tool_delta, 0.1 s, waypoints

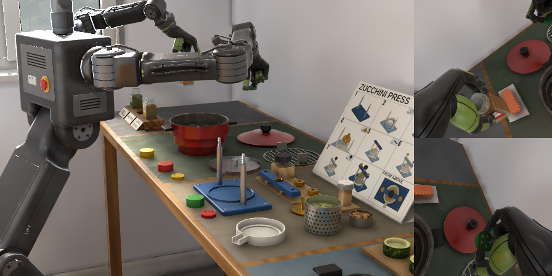R 140 413 2079, 0 100 0, 42 0 91, 20, tips 17 22 106, 17 72 107, 7 44 67, -10 42 60, -21 40 55. L -75 352 2257, 0 100 0, -92 0 -40, 38, tips 15 -20 124, 24 -73 125, 6 -73 125, -11 -43 56, -22 -42 51. Base. Camera 611, 0 27 96, 100 1 0

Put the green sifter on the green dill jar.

R500499499500500502485t500504499i500497499m500500500r500500500l501500500 L501500499500500500485t503470491i498515497m500515495r500500501l500500500 B525550560
